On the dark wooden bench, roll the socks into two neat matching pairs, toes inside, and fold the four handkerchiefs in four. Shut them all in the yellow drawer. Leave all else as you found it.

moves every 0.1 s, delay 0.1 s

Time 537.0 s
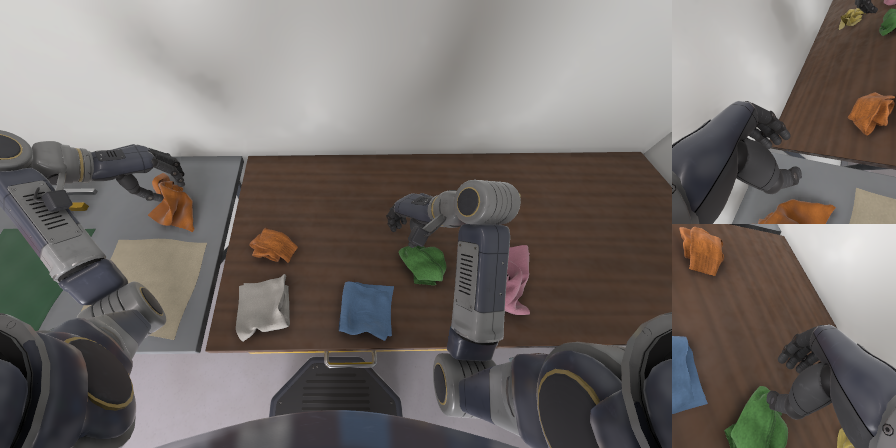C557 R541636329504600492446509584040t515519624i521574625m504574626r488575622l472577609e555631253 L408617348519597515424525440040t515481625i521426626m504425625r488425622l472423609e414615277 E500557

hold
R502500499
hold
hold
R501502500499501499500t500503500m500498499r500498500l500498500
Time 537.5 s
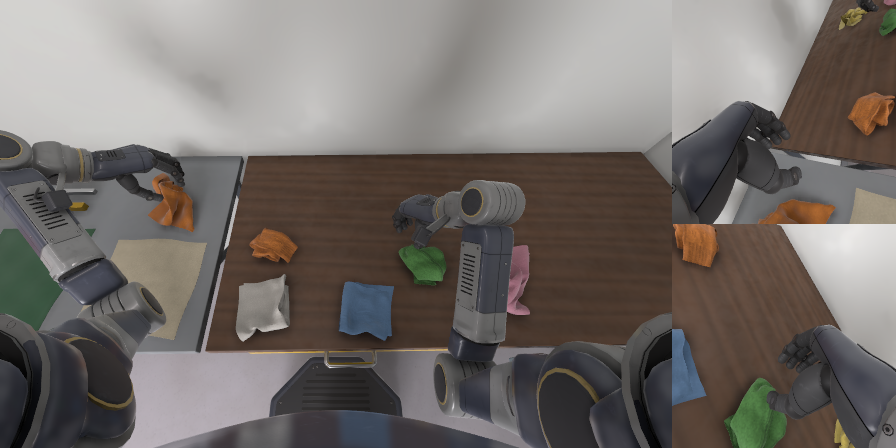C557 R543636329505599492447510584040t515519624i521574625m504574626r488575622l472577609e555631253 L408617348519597515424525440040t515481625i521426626m504425625r488425622l472423609e414615277 E500557

R501505500498501499500t501511499i500496500m500496499
R501507501496500498500t500504499i500499500m500499499
R501508502496501497500t501511497i500494499m500496499
R501510502495501497500t499495501i500500501m500501501
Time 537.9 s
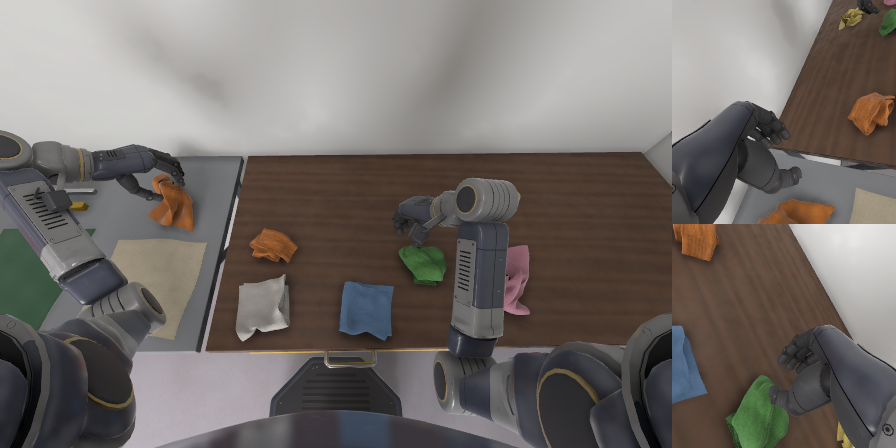C557 R544639329508599486449516585029t516527623i521571625m504571624r488573622l472575609e555630255 L408617348519597515424525440040t515481625i521426626m504425625r488425622l472423609e414615277 E500557

R501512502494501497500i500501501m500501501
R502514502494502496500
R502515503494502496500
R501514503493501496500
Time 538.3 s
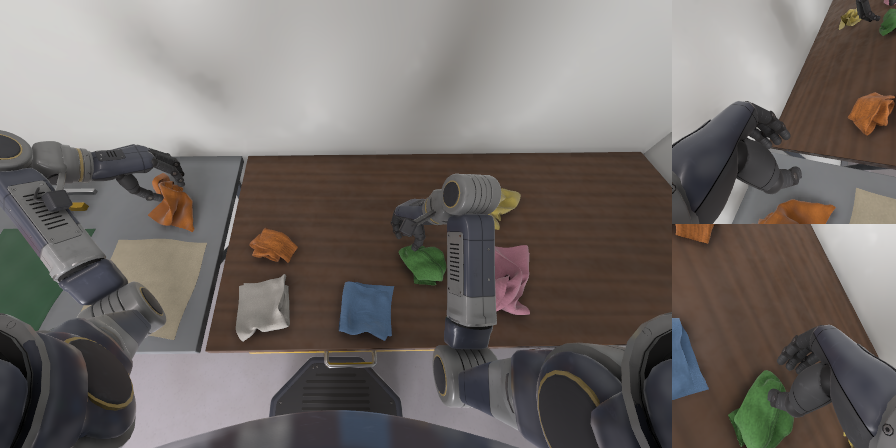C557 R544646330513596477452527584035t515522625i521572626m504572625r488573622l472575609e555630258 L408617348519597515424525440040t515481625i521426626m504425625r488425622l472423609e414615277 E500557

R501513502494501496500
R501511502495501497500
R501509501496501498500
R502507501497501498500
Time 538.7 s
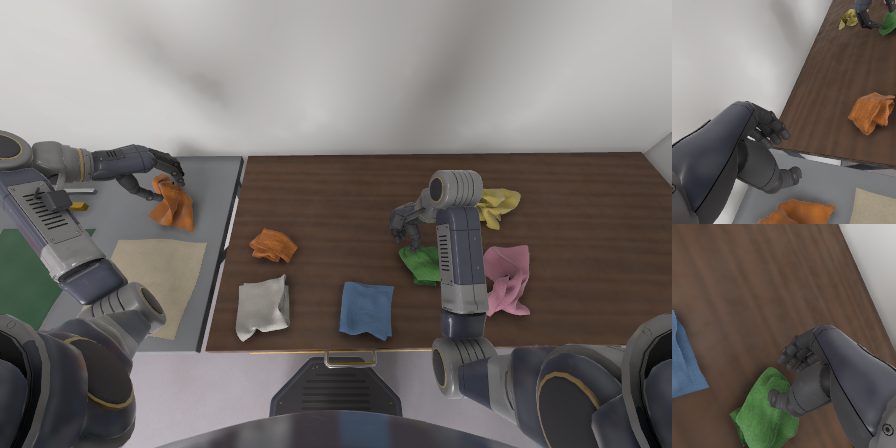C558 R545651331517593468455536581035t515522625i521572626m504572625r488573622l472575609e555629260 L408617348519597515424525440040t515481625i521426626m504425625r488425622l472423609e414615277 E500557

R502505501497500498500
R501503500
R500501499500500500500
hold
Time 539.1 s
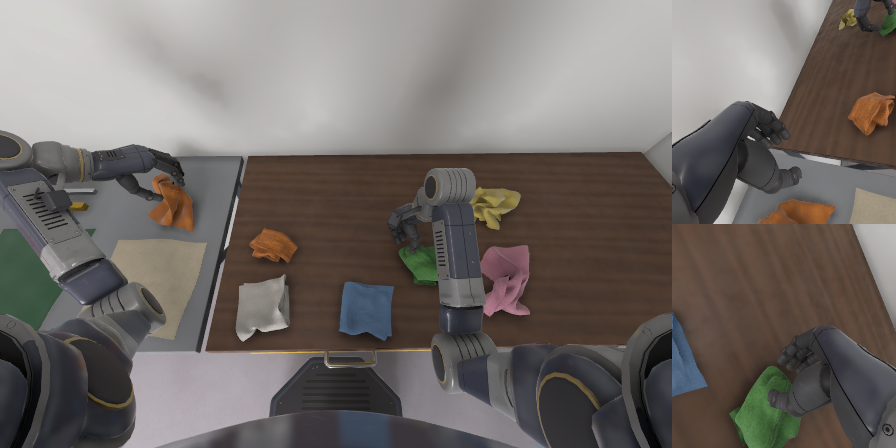C558 R545652332519592466456539581035t515522625i521572626m504572625r488573622l472575609e555629262 L408617348519597515424525440040t515481625i521426626m504425625r488425622l472423609e414615277 E500557

hold
hold
R501500499
R501502499
R501503499
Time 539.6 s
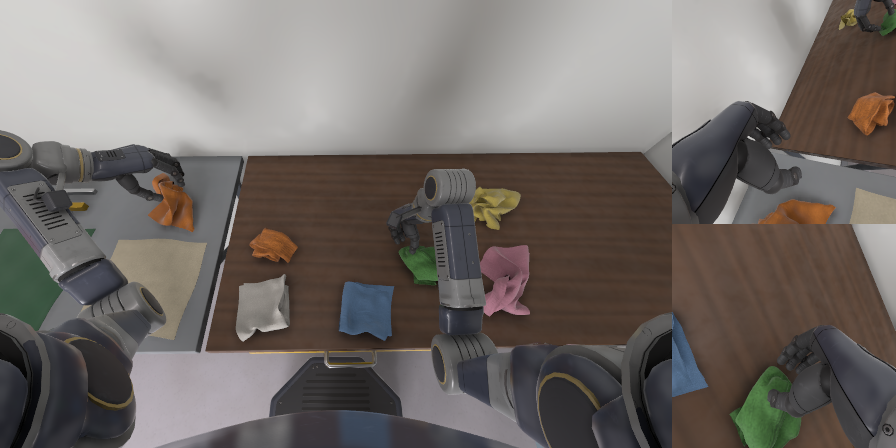C557 R545652332519592466456539581036t515522625i521572626m504572625r488573622l472575609e555629261 L408617348519597515424525440040t515481625i521426626m504425625r488425622l472423609e414615277 E500557

R501504499
R501505498
R501505498
R502505498
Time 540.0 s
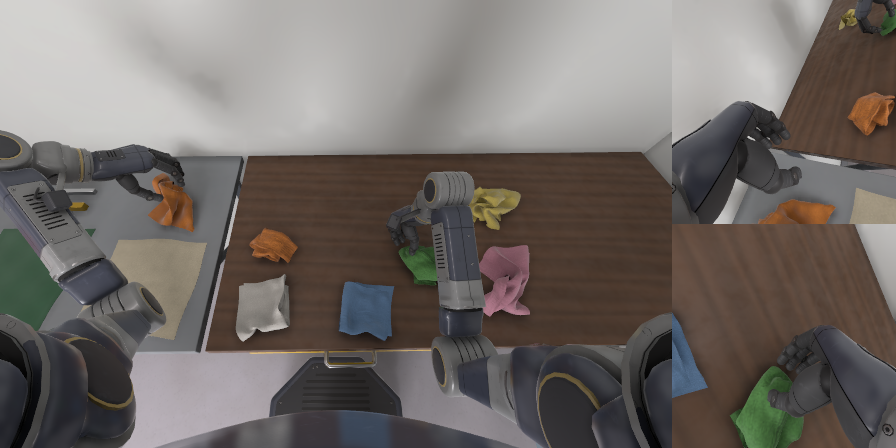C558 R545655331519592466456539581036t515522625i521572626m504572625r488573622l472575609e555629260 L408617348519597515424525440040t515481625i521426626m504425625r488425622l472423609e414615277 E500557

R502505499
R501505499
R501505498
R501505498
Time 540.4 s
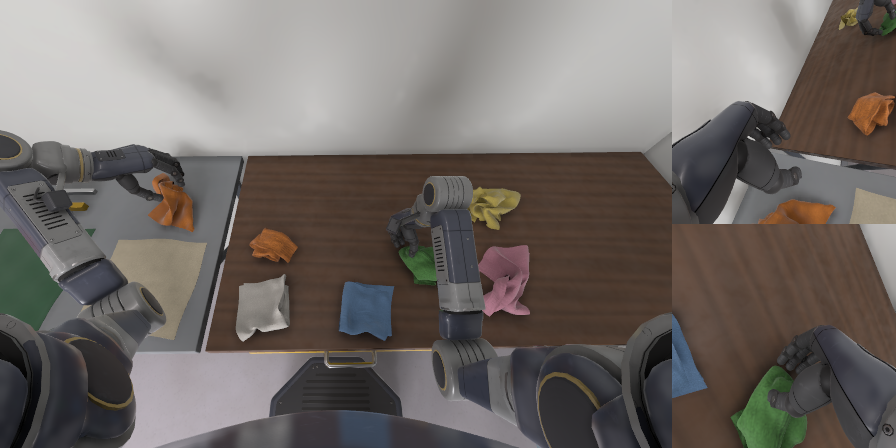C557 R545657331519592466456539581036t514522625i521572626m504572625r488573622l472575609e555630259 L408617348519597515424525440040t515481625i521426626m504425625r488425622l472423609e414615277 E500557

R501505498
R501505498
R501505498
R502505499
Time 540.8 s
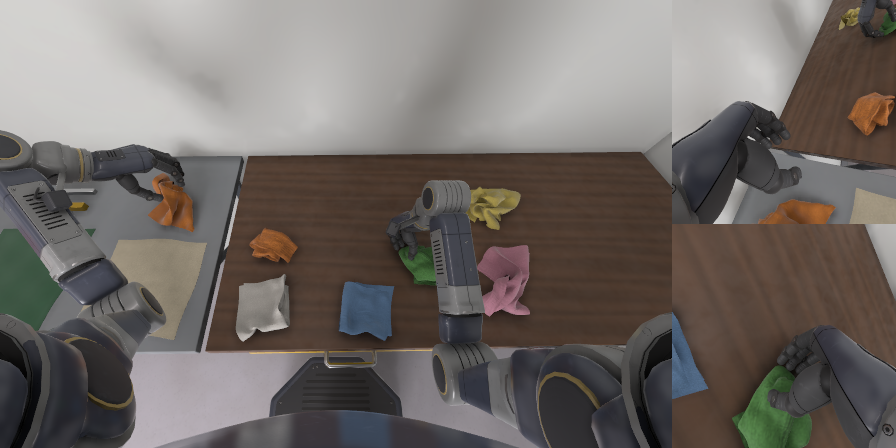C557 R545659330519592466456539581036t515522625i521572626m504572625r488573622l472575609e555630257 L408617348519597515424525440040t515481625i521426626m504425625r488425622l472423609e414615277 E500557

R502504499
R501503499
hold
hold
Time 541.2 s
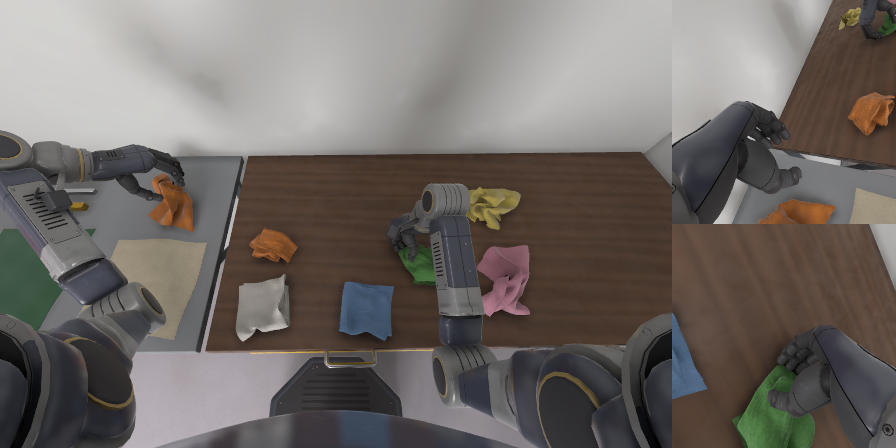C558 R546661330519592466456539581035t515522625i521572626m504572625r488573622l472575609e555630257 L408617348519597515424525440040t515481625i521426626m504425625r488425622l472423609e414615277 E500557

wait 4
Ri500501499
hold
hold
Ri500500501
Rt501505500i500497501m500496500r500495500l500496500
Rt501506500i500496500m500495500l500495500
R501500498t500506500i500494500m500495500r500494500l500495500
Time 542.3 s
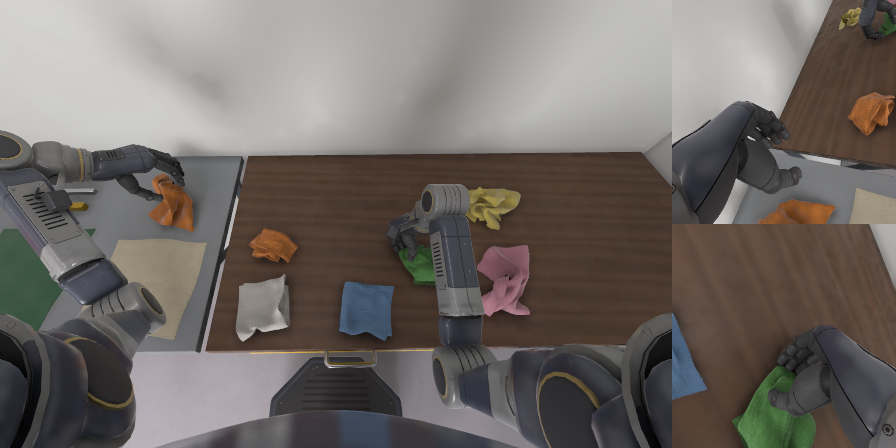C557 R546661330519592466456539581029t515525625i521570626m504569625r488569622l472572609e555630257 L408617348519597515424525440040t515481625i521426626m504425625r488425622l472423609e414615277 E500557

Rt500505500i500494500m500495500r500494500l500495500
Rt500505500i500495500m500495500r500494500l500495500
Rt500505500i500494500m500495500r500494500l500495500
Rt500505500i500494500m500495500r500494500l500495500
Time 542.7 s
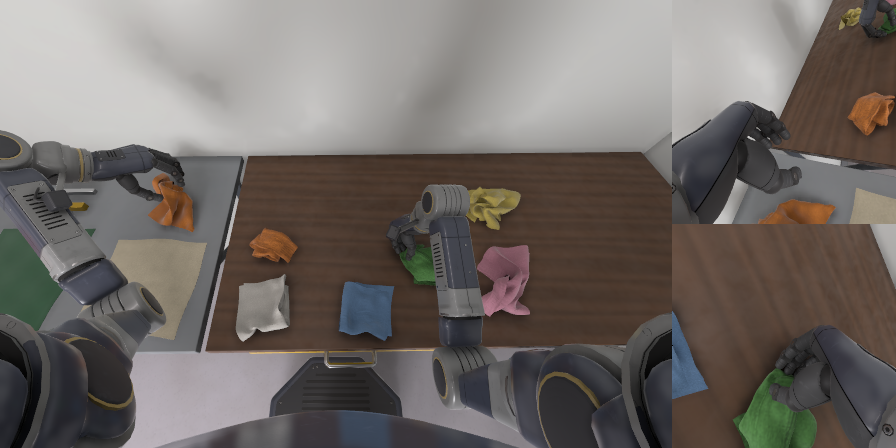C557 R546661330519592466456539581017t515531625i521563626m504563625r488562622l472566609e555630256 L408617348519597515424525440040t515481625i521426626m504425625r488425622l472423609e414615277 E500557

Rt500505500i500494500m500495500r500494500l500495500
Rt500505500i500494500m500495500r500494500l500495500
Rt500505500i500494500m500494500r500494500l500495500
Rt500505500i500494500m500494500r500494500l500495500
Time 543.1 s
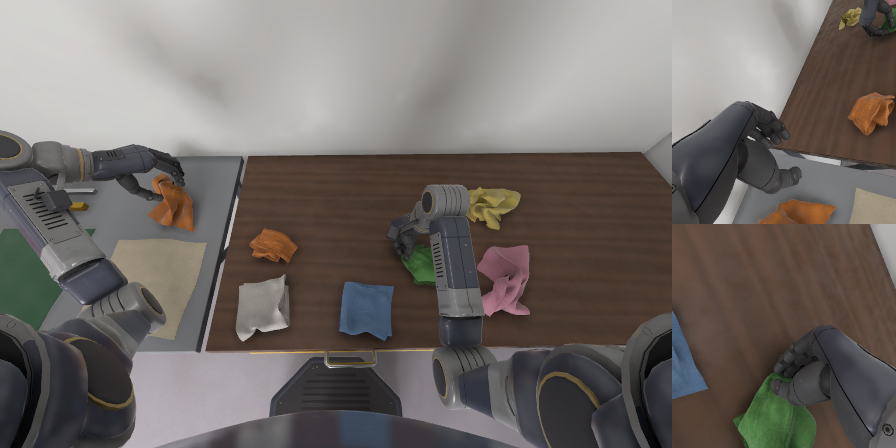C557 R546661330519592466456539581004t515537625i521556626m504556626r487554622l472559609e555630256 L408617348519597515424525440040t515481625i521426626m504425625r488425622l472423609e414615277 E500557

Rt500506500i500493500m500494500r500494499l500495500
Rt500506500i500493499m500494500r500494499l501494500
Rt500507499i500494498m500494499l501494500
Ri500497499m500498499l500495500
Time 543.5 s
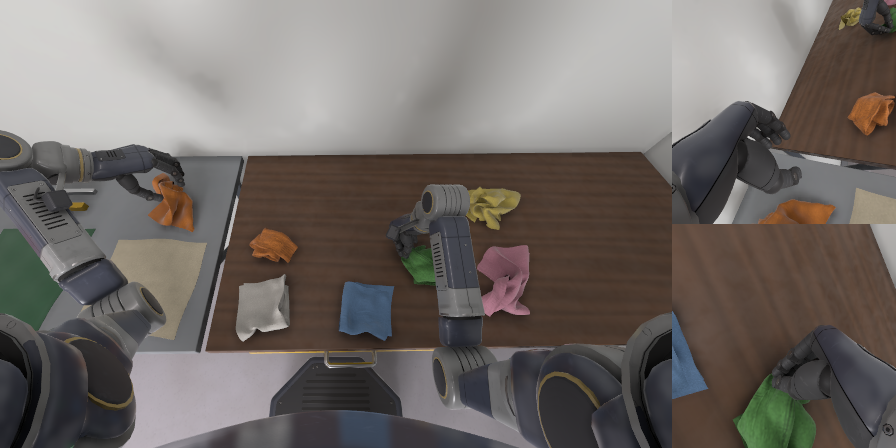C557 R546661330519592466456539581000t515540626i521550626m504551627r487547621l472552609e555630256 L408617348519597515424525440040t515481625i521426626m504425625r488425622l472423609e414615277 E500557

Rt501519493i499490496m501494497l500497500
Rt503533484i498482492m501490494
Rt505541475i497476488m501487492
hold
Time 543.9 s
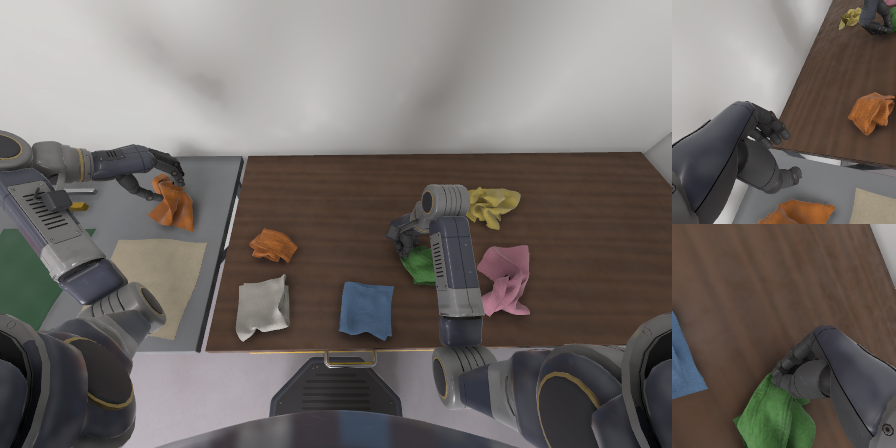C557 R546661330519592466456539581000t515544625i521551626m504552627r487547621l472549609e555630256 L408617348519597515424525440040t515481625i521426626m504425625r488425622l472423609e414615277 E500557

Rm501486492
hold
Rt504538477
R501501499
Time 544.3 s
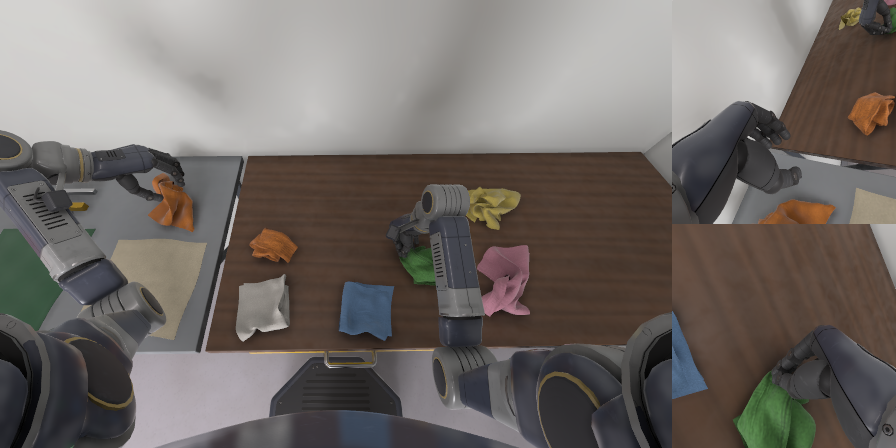C557 R546661330519592466456539581000t518544624i522551626m508553627r487547621l472549609e555630256 L408617348519597515424525440040t515481625i521426626m504425625r488425622l472423609e414615277 E500557

R501501498t503538477
hold
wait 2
R501501499
hold
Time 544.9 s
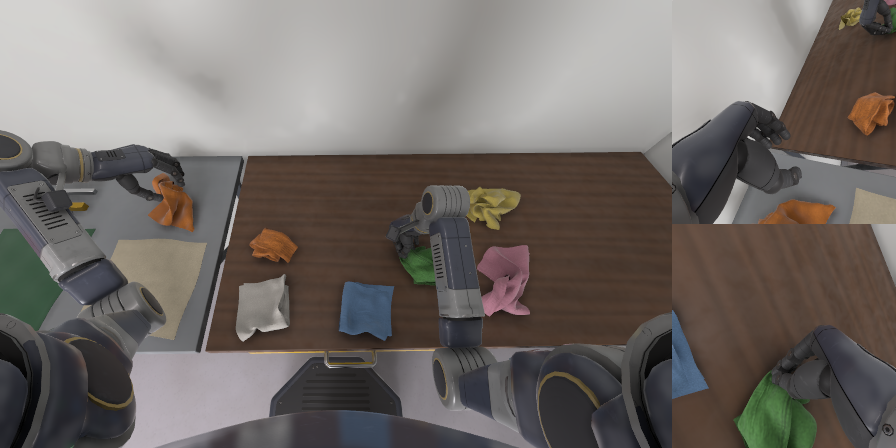C557 R546661330519592466456539581000t518544624i522551626m508553627r487547621l472549609e555630256 L408617348519597515424525440040t515481625i521426626m504425625r488425622l472423609e414615277 E500557

R501500498
R500500498
hold
hold
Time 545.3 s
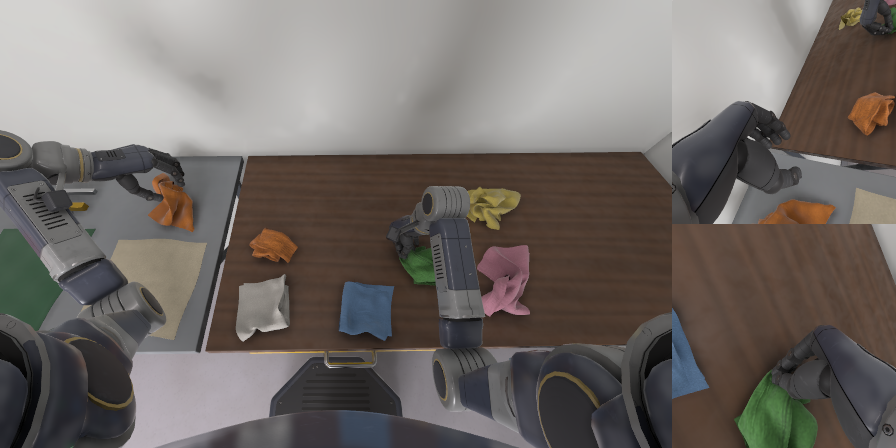C557 R546662330519592466456539581000t518544624i522551626m508553627r487547621l472549609e555630256 L408617348519597515424525440040t515481625i521426626m504425625r488425622l472423609e414615277 E500557

R501500499
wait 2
R501498499501500501500
R501497499502500501500
R501496499502500501500
R500495500502500501500
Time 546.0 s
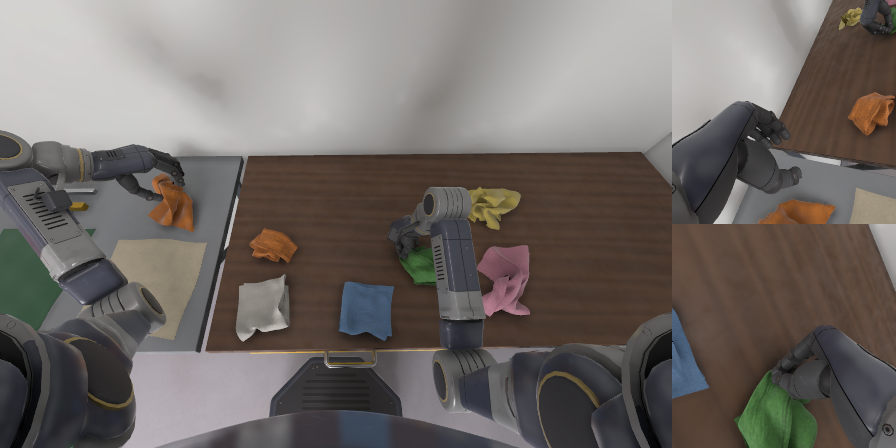C558 R546661330518593467455537581000t518544624i522551626m508553627r487547621l472549609e555630255 L408617348519597515424525440040t515481625i521426626m504425625r488425622l472423609e414615277 E500557

R500494500502500501500
R501494500502500502500
R501493500502500502500
R500491500503500502500
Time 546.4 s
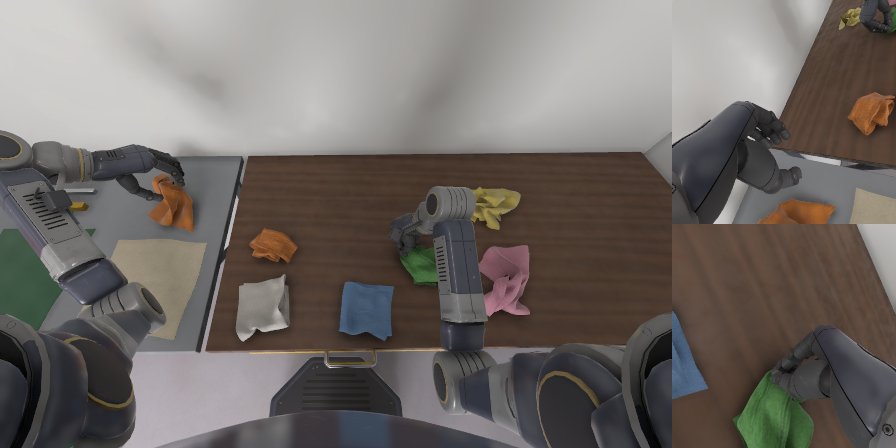C557 R546659330516594470455534582000t518544624i522551626m508553627r487547621l472549609e555631255 L408617348519597515424525440040t515481625i521426626m504425625r488425622l472423609e414615277 E500557

R500490500503500502500
R500490500503500502500
R500488501504500502500
R500487501504500502500
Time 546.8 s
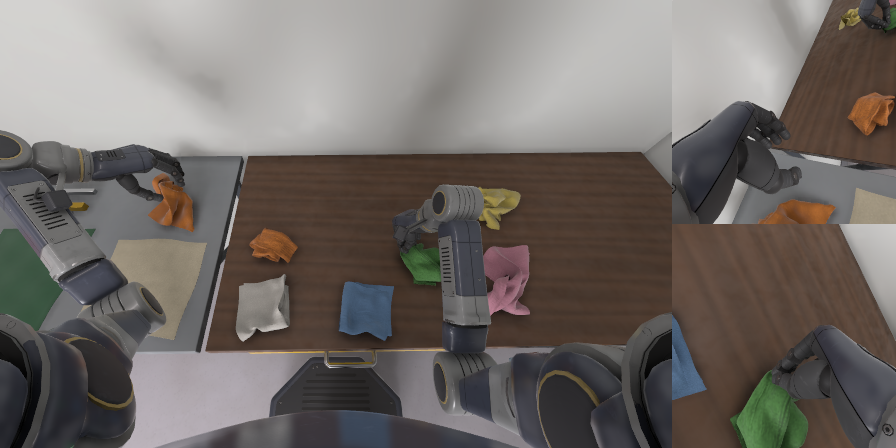C557 R545655331513596475454529584000t518544624i522551626m508553627r487547621l472549609e555631254 L408617348519597515424525440040t515481625i521426626m504425625r488425622l472423609e414615277 E500557

R499485501504500502500
R499484501504500502500
R499484501505500503500
R500484501505501503500
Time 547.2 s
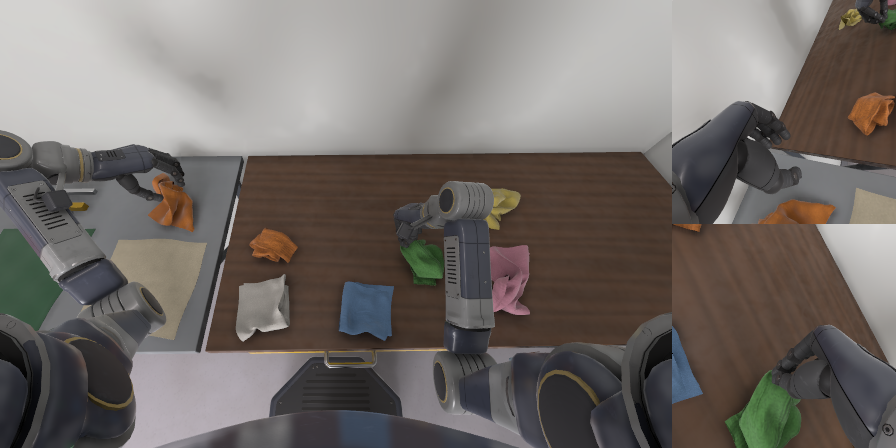C557 R545648332510598481453522585000t518544624i522551626m508553627r487547621l472549609e555631255 L408617348519597515424525440040t515481625i521426626m504425625r488425622l472423609e414615277 E500557

R500483501506502503500
R499482501507502504500
R498482501507503504500
R498482501506503503500
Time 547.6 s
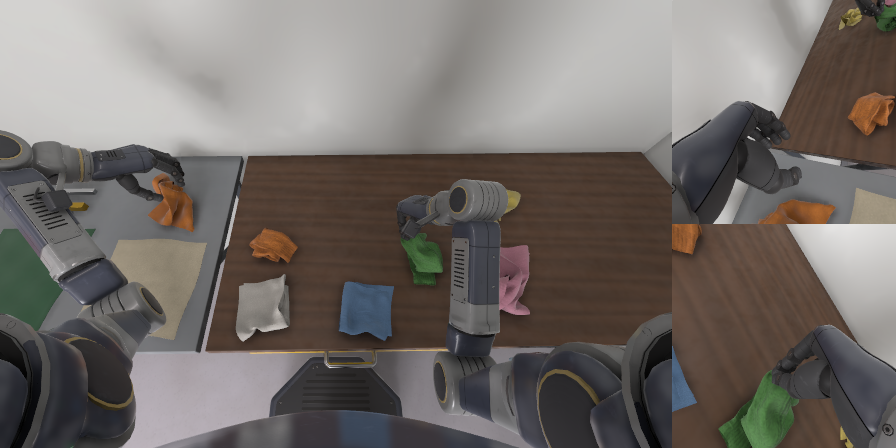C557 R544641333505599490454511588000t518544624i522551626m508553627r487547621l472549609e555631254 L408617348519597515424525440040t515481625i521426626m504425625r488425622l472423609e414615277 E500557

R498483501506502503500
R498483501506502503500
R499484501505502503500
R499486501505502502500
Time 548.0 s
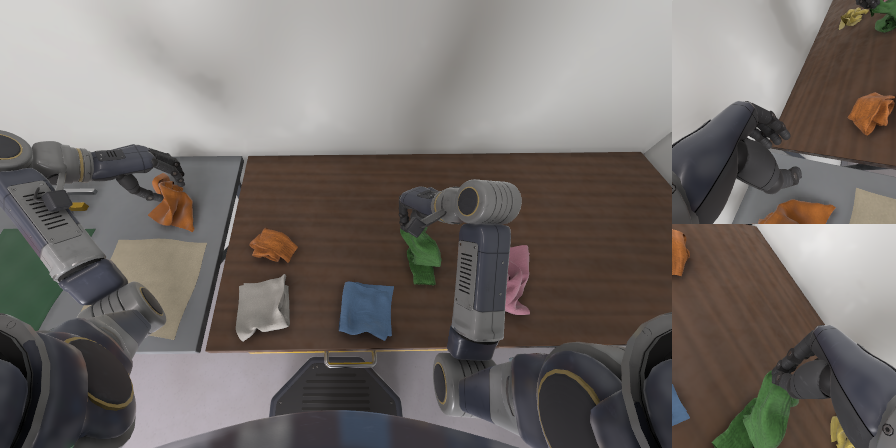C557 R542633334500600499457501590000t518544624i522551626m508553627r487547621l472549609e555631254 L408617348519597515424525440040t515481625i521426626m504425625r488425622l472423609e414615277 E500557

R499487501504501502500
R498488500504501502500
R499489500504501502500
R499491500503501502500
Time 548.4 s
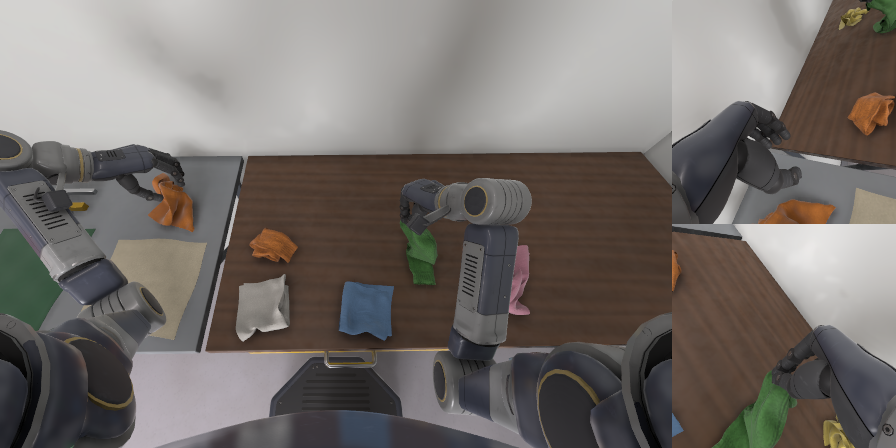C557 R541628335498600506459494591000t518544624i522551626m508553627r487547621l472549609e555631254 L408617348519597515424525440040t515481625i521426626m504425625r488425622l472423609e414615277 E500557

R500491500503501502500
R500492500502501501500
R500495500
hold
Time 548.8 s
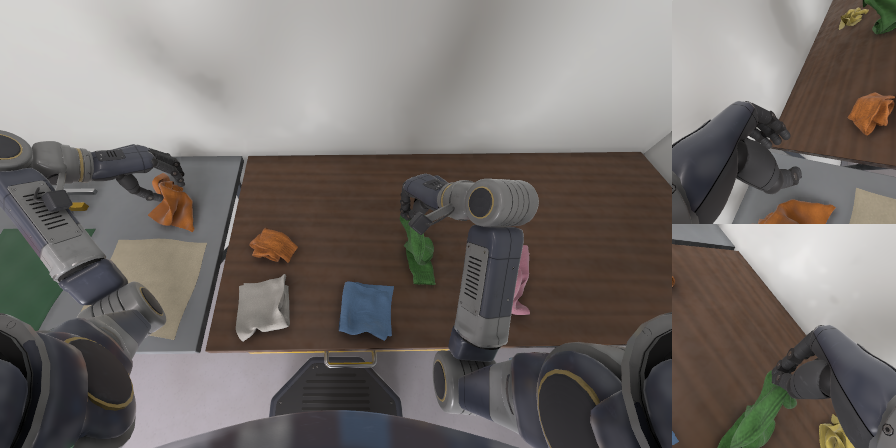C557 R541624336496599509461490591000t518544624i522551626m508553627r487547621l472549609e555630255 L408617348519597515424525440040t515481625i521426626m504425625r488425622l472423609e414615277 E500557

hold
hold
hold
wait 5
R500496500502501501500
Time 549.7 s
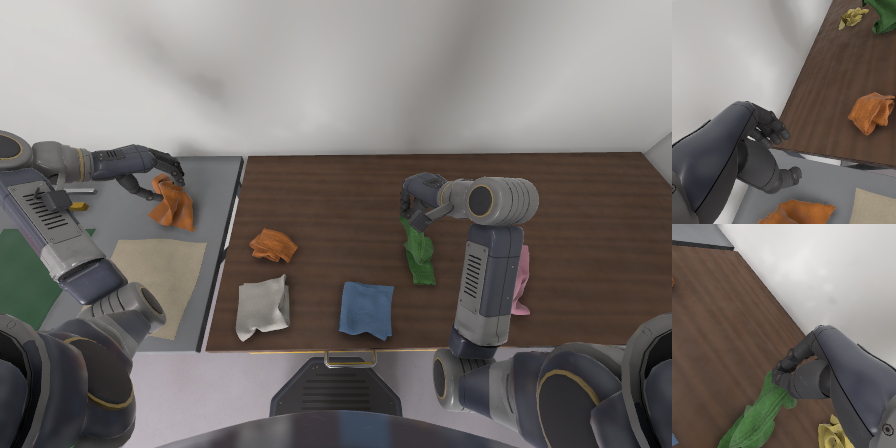C557 R541624336496599509461490591000t518544624i522551626m508553627r487547621l472549609e555630255 L408617348519597515424525440040t515481625i521426626m504425625r488425622l472423609e414615277 E500557

R500493502
R500492503502501501500
R500491504503501501500
R499490504503502501500
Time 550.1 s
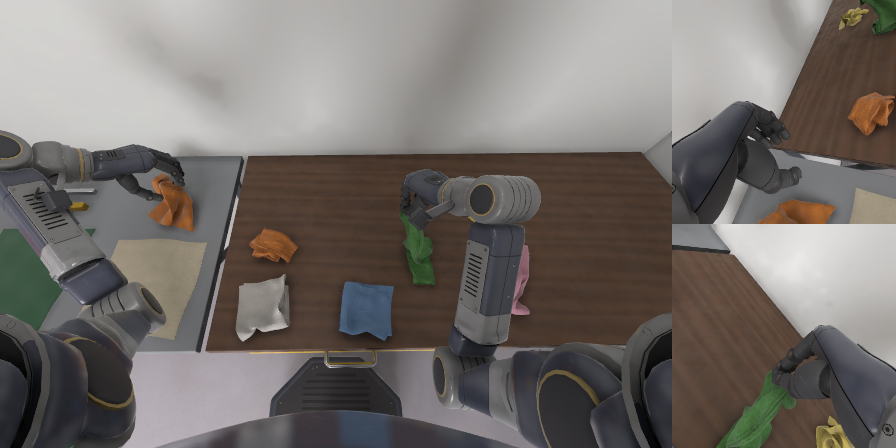C557 R541621338495599512462487592000t518544624i522551626m508553627r487547621l472549609e555630257 L408617348519597515424525440040t515481625i521426626m504425625r488425622l472423609e414615277 E500557

R499489504503502501500
R498488505504502501500
R497487505504502501500
R497486505504502502500
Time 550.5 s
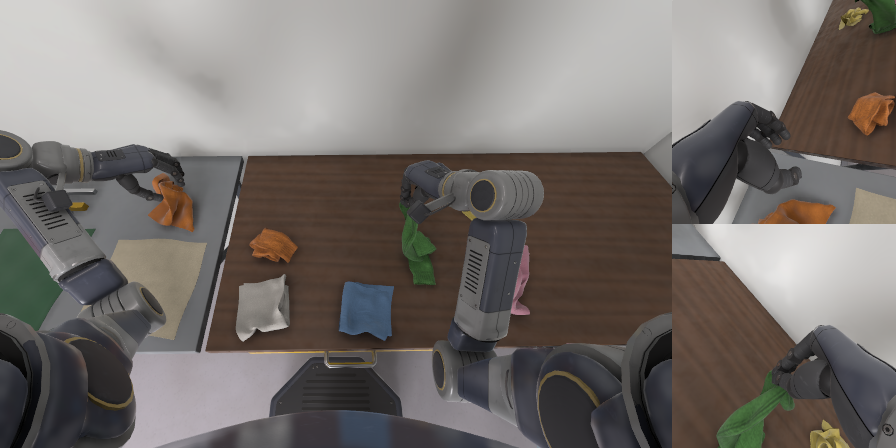C557 R540616340494598517465481592000t518544624i522551626m508553627r487547621l472549609e555630260 L408617348519597515424525440040t515481625i521426626m504425625r488425622l472423609e414615277 E500557

R496485505505502502500
R495483504506503502500
R494483502505503502500
R493483500505502502500
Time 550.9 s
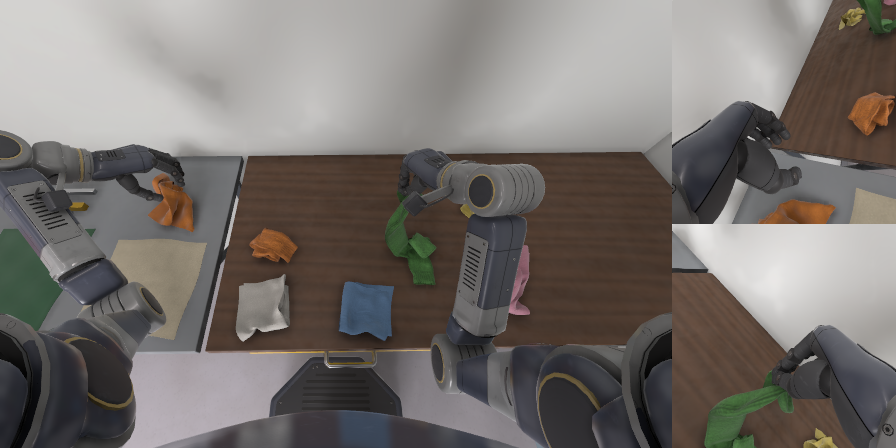C558 R537610343492596525470474592000t518544624i522551626m508553627r487547621l472549609e554629262 L408617348519597515424525440040t515481625i521426626m504425625r488425622l472423609e414615277 E500557

R493483499505501502500
R492483499505501502500
R490484498504500501500
R489485497503500501500
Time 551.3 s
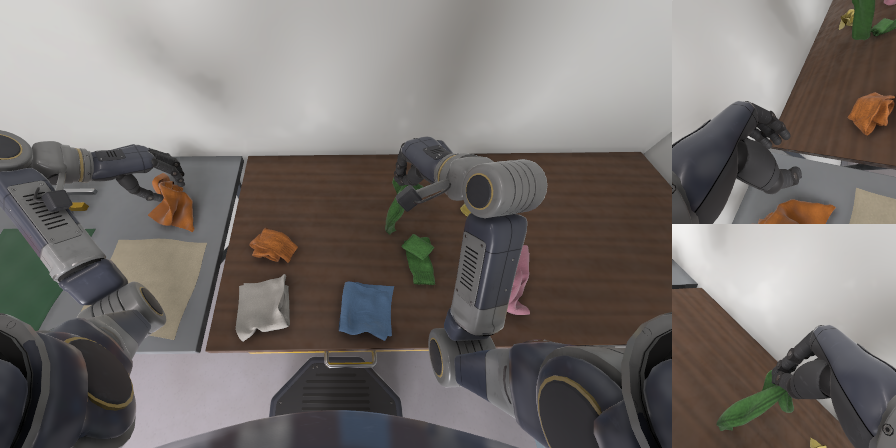C557 R533602343490594532472467590000t518544624i522551626m508553626r487547621l472549609e554628265 L408617348519597515424525440040t515481625i521426626m504425625r488425622l472423609e414615277 E500557

R488485497503500501500
R488486497503500501500
R488487497503500501500
R489489497503500501500
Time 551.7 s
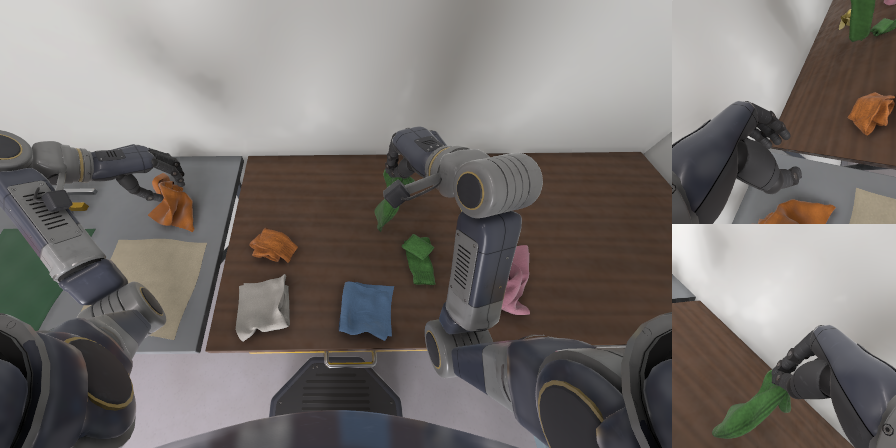C557 R528596343489593536472462588000t518544624i522551626m508553626r487547621l472549609e553627269 L408617348519597515424525440040t515481625i521426626m504425625r488425622l472423609e414615277 E500557

R489490496503500501500
R490491496502500501500
R491492496502500501500
R492493497502500501500
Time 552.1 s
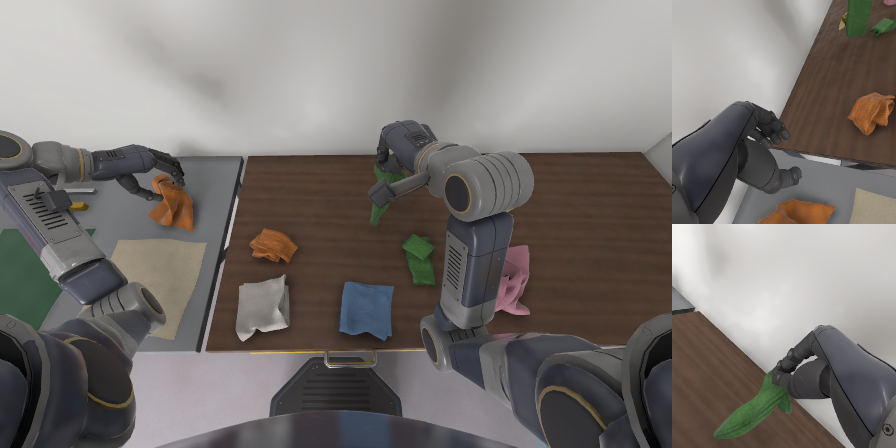C557 R523592342488591539473459587000t518544624i522551626m508552626r487547621l472549609e551626271 L408617348519597515424525440040t515481625i521426626m504425625r488425622l472423609e414615277 E500557

R492494497
R494495496501500500500
R495495496502500500500
R497497498
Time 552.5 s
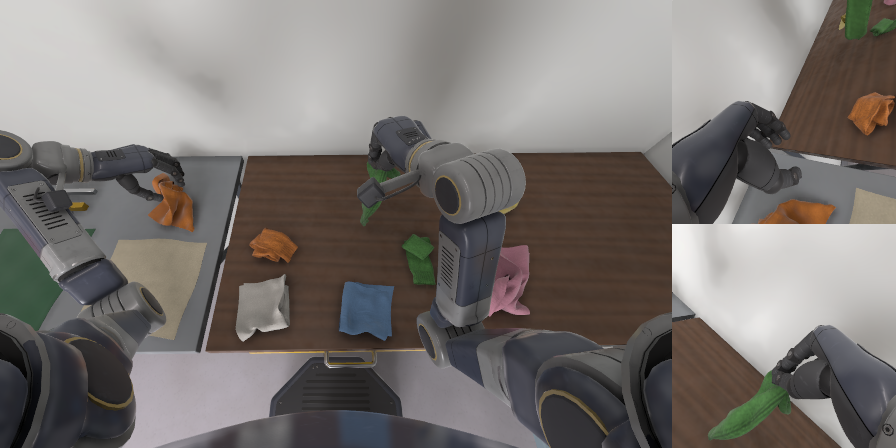C557 R519590341487590541473457586000t518544624i522551626m508552626r487547621l472549609e550625272 L408617348519597515424525440040t515481625i521426626m504425625r488425622l472423609e414615277 E500557

hold
hold
hold
hold
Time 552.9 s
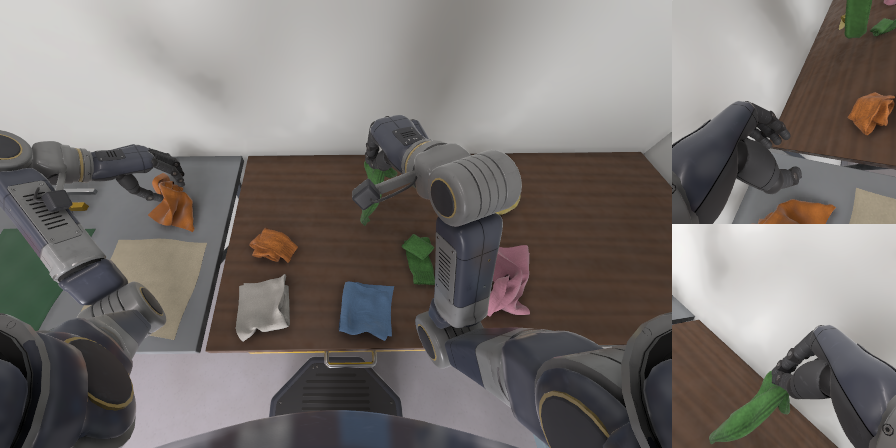C557 R518589341487590542473456586000t518544624i522551626m508552626r487547621l472549609e550625273 L408617348519597515424525440040t515481625i521426626m504425625r488425622l472423609e414615277 E500557

hold
R501499498
hold
hold
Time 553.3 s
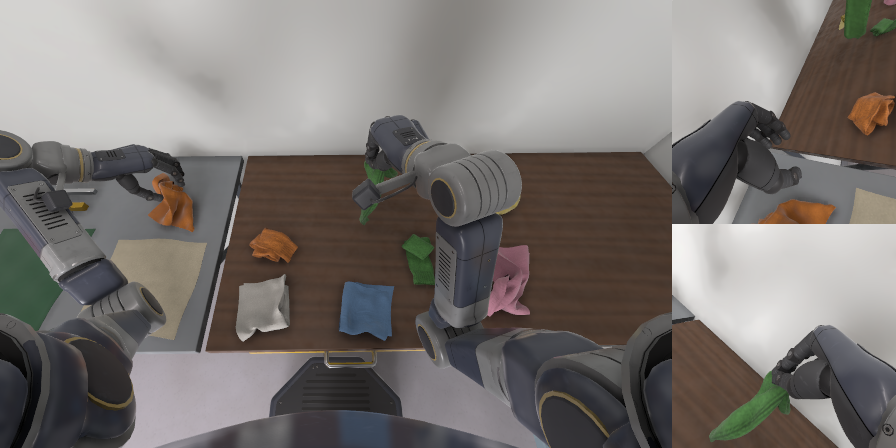C557 R518589341487590542473456586000t518544624i522551626m508552626r487547621l472549609e550625273 L408617348519597515424525440040t515481625i521426626m504425625r488425622l472423609e414615277 E500557

hold
hold
hold
hold
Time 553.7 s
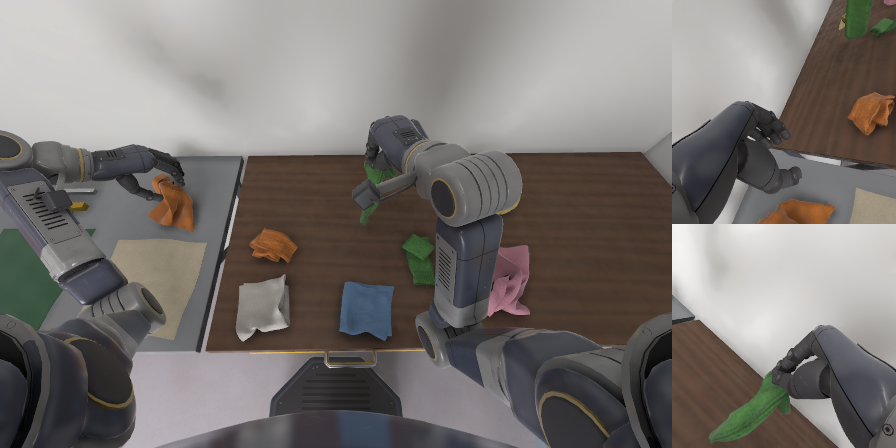C557 R518589341487590542473456586000t518544624i522551626m508552626r487547621l472549609e550625273 L408617348519597515424525440040t515481625i521426626m504425625r488425622l472423609e414615277 E500557

hold
R502502501
R504504502
R505504502499499500500
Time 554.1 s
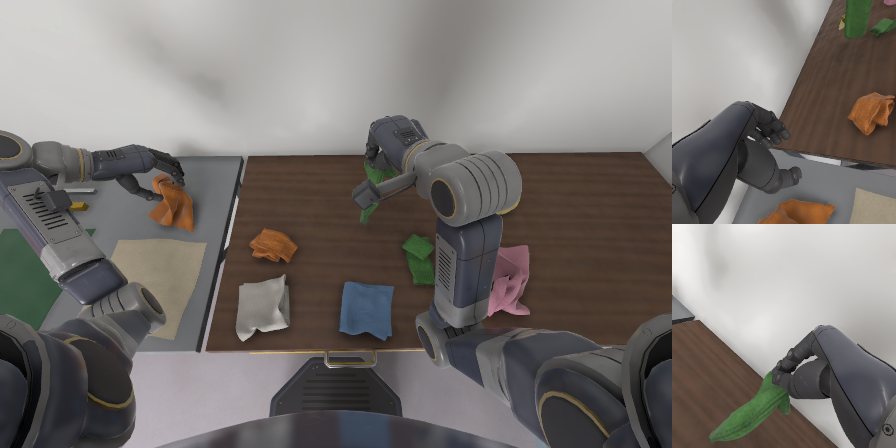C557 R519590341487590542473456586000t518544624i522551626m508552626r487547621l472549609e550626272 L408617348520597515424525440040t515481625i521426626m504425625r488425622l472423609e414615277 E500557

R505503503
R504504503
R504505502
R505505502
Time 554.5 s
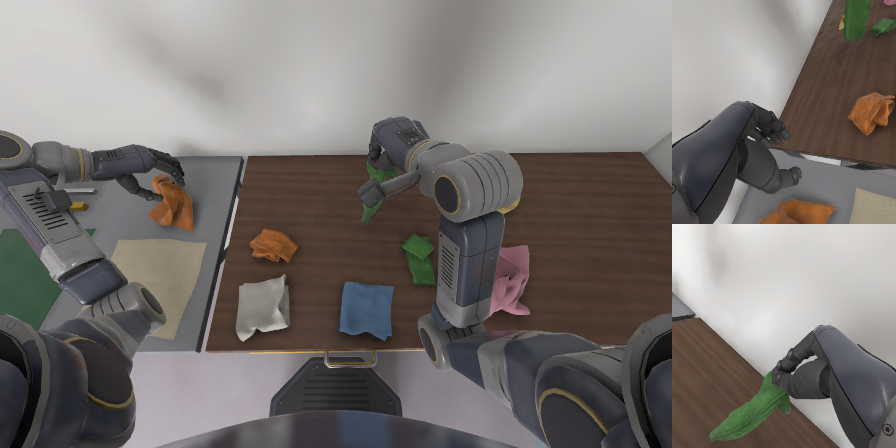C557 R520592343487590541472457586000t518544624i522551626m508552626r487547621l472549609e551626270 L408617348519597515424525440040t515481625i521426626m504425625r488425622l472423609e414615277 E500557

R505504503499500500500
R505504503499499500500
R505505503
R506506503
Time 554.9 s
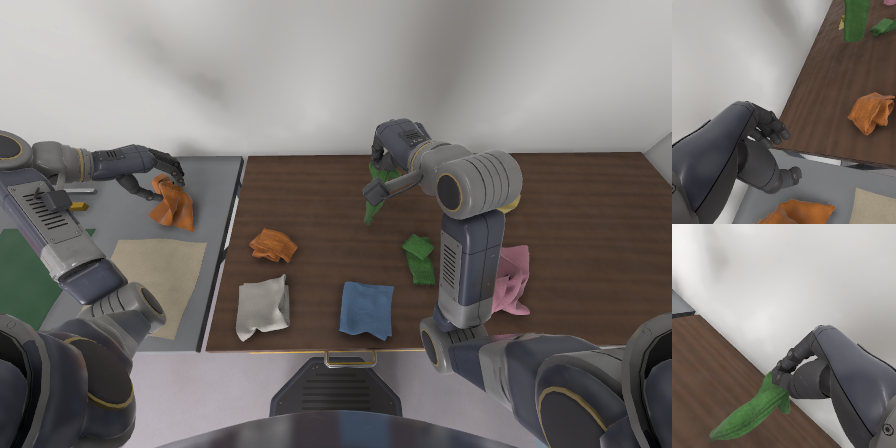C557 R522594344487591540472458586000t518544624i522551626m508552626r487547621l472549609e552627269 L408617348519597515424525440040t515481625i521426626m504425625r488425622l472423609e414615277 E500557

R506506503499499500500
R507506504
R507506504
R507506504
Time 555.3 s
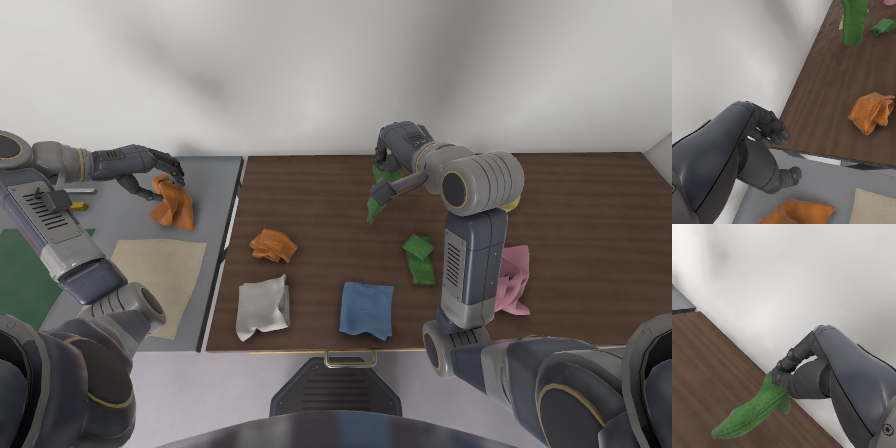C557 R524597346486591539471459586000t518544624i522551626m508552626r487547621l472549609e553627267 L408617348519597515424525440040t515481625i521426626m504425625r488425622l472423609e414615277 E500557

R508507504499499500500
R509507504
R509507504499499500500
R509508504
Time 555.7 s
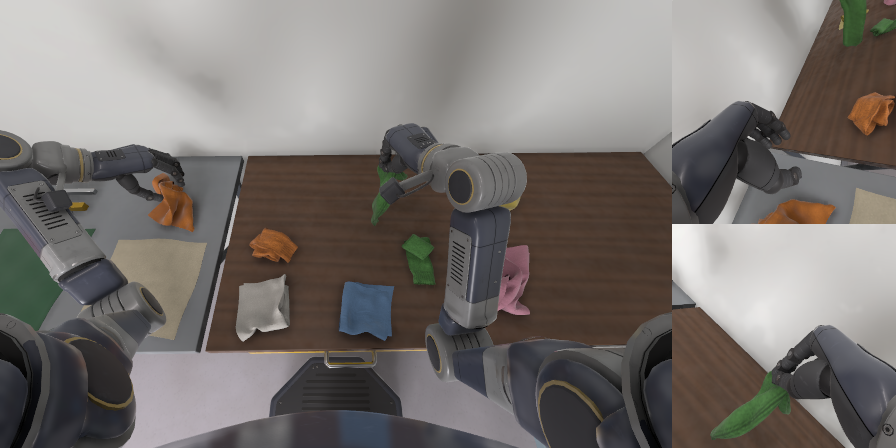C557 R528600349486591538470460586000t518544624i522551626m508552626r487547621l472549609e554628266 L408617348519597515424525440040t515481625i521426626m504425625r488425622l472423609e414615277 E500557

R510508504499499499500
R510508504
R511508505
R511508504499500500500
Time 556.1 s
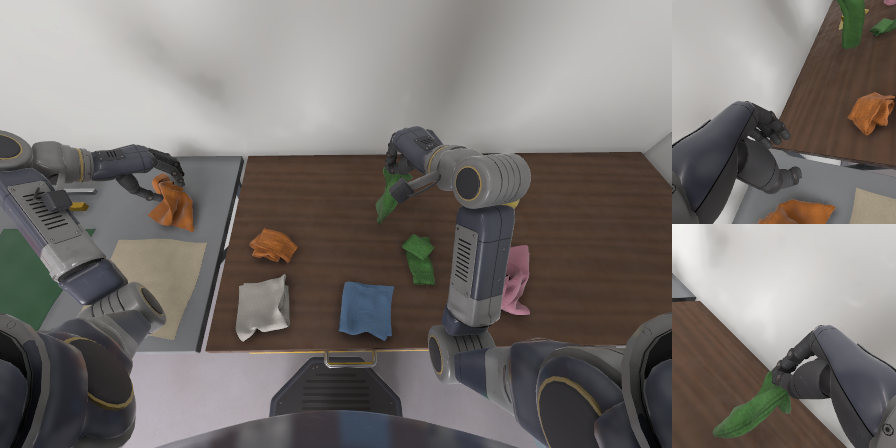C557 R531604351486592536468461587000t518544624i522551626m508552626r487547621l472549609e554628264 L408617348519597515424525440040t515481625i521426626m504425625r488425622l472423609e414615277 E500557

R512509504
R513509504499500499500
R514509503499500499500
R514508503498500500500
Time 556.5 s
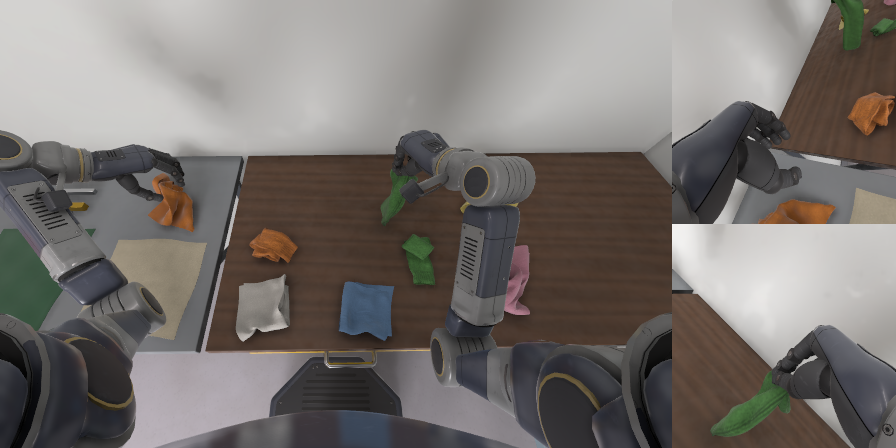C558 R537608353487593535468463587000t518544624i522551626m508552626r487547621l472549609e555629263 L408617348519597515424525440040t515481625i521426626m504425625r488425622l472423609e414615277 E500557

R515508504
R515509504499500499500
R515510504499500499500
R514510505499500500500
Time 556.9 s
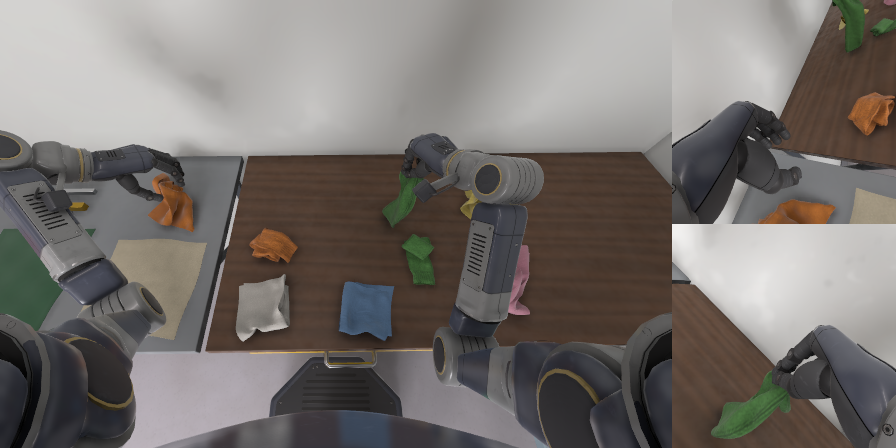C558 R543612355488594532468465588000t518544624i522551626m508552626r487547621l472549609e556629263 L408617348519597515424525440040t515481625i521426626m504425625r488425622l472423609e414615277 E500557

R514510505499501500500
R514509505
R514509505499501499500
R515510506499502499500
